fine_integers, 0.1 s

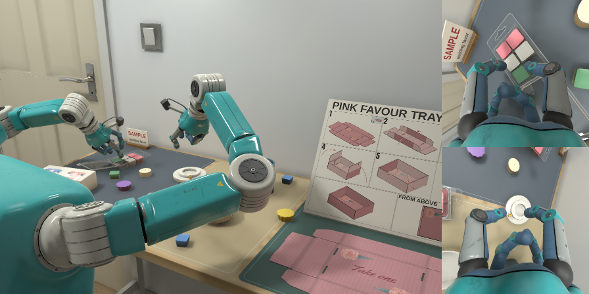R 532 -125 138, 20 53 -83, 93 -35 0, 43, tips 0 -28 123, 28 0 123, 0 28 123, 17 0 79. L 532 180 45, 57 -6 -82, -12 -99 -1, 43, tips 0 28 123, 28 0 123, 0 -29 123, 17 0 79. Base. Camera -323 -848 540, 76 54 -35, 57 -82 -2
53186,-12480,13819,-22372,-15437,-6914,4319,0,-2830,12299,2799,0,12295,0,2829,12302,1714,0,7940,53158,17992,4454,29649,-1756,9303,4332,0,2794,12272,2804,0,12286,0,-2878,12292,1719,0,7932,0,0,0

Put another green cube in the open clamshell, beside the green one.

53170,-12498,13832,-22369,-15436,-6919,4353,0,-2874,12343,2847,0,12351,0,2818,12307,1711,0,7932,52810,17639,6292,29945,-138,9613,4361,0,2788,12275,2771,0,12293,0,-2866,12298,1725,0,7906,1,-1,0
